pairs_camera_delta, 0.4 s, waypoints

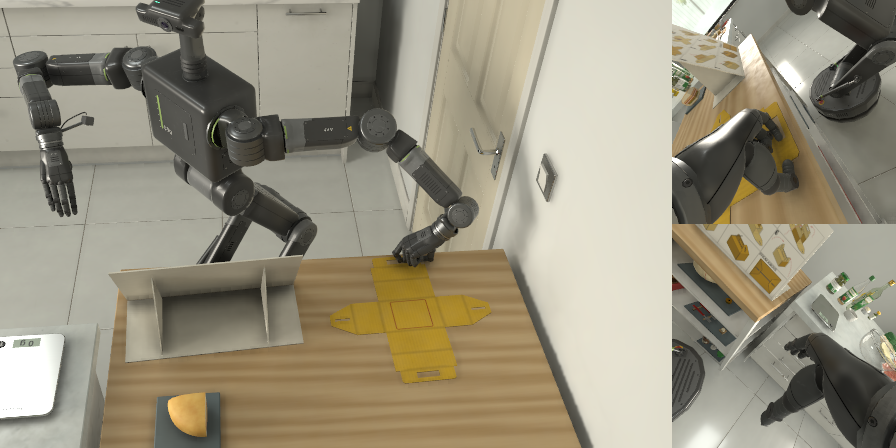R -703 -73 1986, -5 72 69, 34 66 -67, 96, tips 15 -12 123, 21 106 124, 4 106 125, -13 107 122, -28 104 102. L 209 106 2041, -5 72 69, 99 -5 12, 20, tips 17 -22 107, 17 -70 108, 6 -45 62, -10 -42 56, -22 -42 51. Base. Camera 1466, 5 -73 -69

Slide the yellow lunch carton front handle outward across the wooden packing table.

R: position x=+0 y=+0 z=+0 thumb thumb_x=+0 thumb_y=+0 thumb_z=+0 ring ring_x=+0 ring_y=+0 ring_z=+0 | L: position x=+0 y=+1 z=+1 rotation rx=+0.1 ry=+0.1 rz=+0.0 grip=+6 thumb thumb_x=-1 thumb_y=+4 thumb_z=+0 index index_x=+0 index_y=-4 index_z=+0 middle middle_x=+0 middle_y=+0 middle_z=+0 ring ring_x=+0 ring_y=+0 ring_z=+0 little little_x=+1 little_y=+1 little_z=+0 | base forward=+0 left=+0 turn_left=+0.0
